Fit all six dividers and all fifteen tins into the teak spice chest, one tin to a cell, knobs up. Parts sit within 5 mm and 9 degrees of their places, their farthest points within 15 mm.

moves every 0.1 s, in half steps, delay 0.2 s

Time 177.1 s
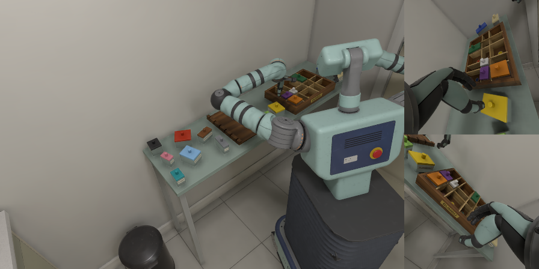C543 R651710550500600500442500581035t512516604i520564605m506563605e731691508 L573710543499600493480493402035t513485605i520437605m506437605e501674492

L493522495496468499500
L493536495496476499500
L495544495498484502500
L497532496
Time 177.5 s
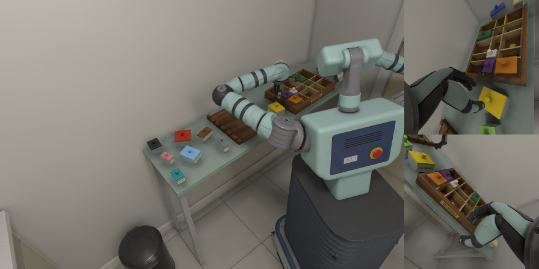C543 R651710550500600500442500581035t512516604i520564605m506563605e731691508 L571715542501599489505489401035t513485605i520437605m506437605e503673494

L498516498
hold
hold
hold
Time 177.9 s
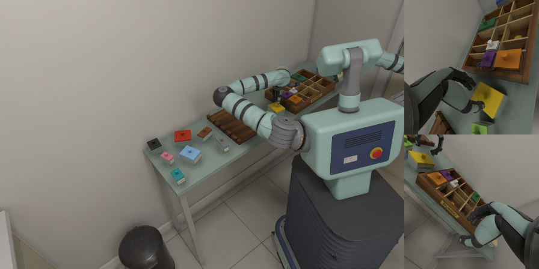C543 R651710550500600500442500581035t512516604i520564605m506563605e731691508 L570721542501599488510488401035t513485605i520437605m506437605e503675494

hold
hold
L500506498t500494500i500505500m500505500
L500514498498500498500t500488500i500511500m500511500
L500516498t500488500i500512500m500512500
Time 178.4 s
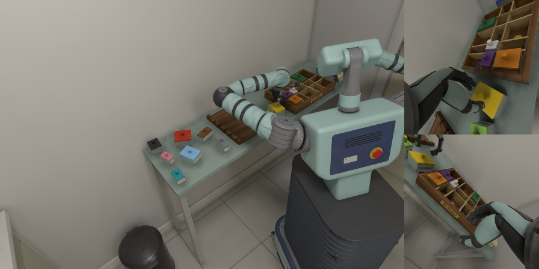C543 R651710550500600500442500581035t512516604i520564605m506563605e731691508 L571722542501599488510488401034t513484605i520438605m506438605e503676494

L500516500t500498500i500502500m500501500
L500516500t500494498i500503499m500502499
L500514498t500497500i500504500m500504500
L500508498t500497500i500502500m500503500
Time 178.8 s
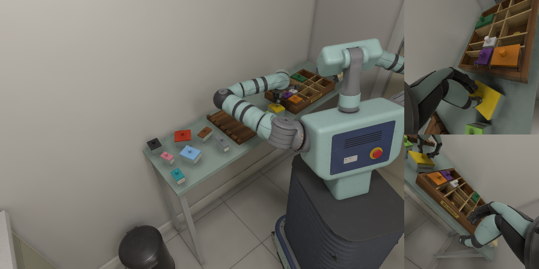C543 R651710550500600500442500581035t512516604i520564605m506563605e731691508 L571726542502599488510487401016t513475604i520446605m506445605e503679495

L498504498t501494498i499503499m500503499
Lt501491497i499503499m499503498
Lt500494498i500502499m500502499
Lt500494498i500503499m500504499
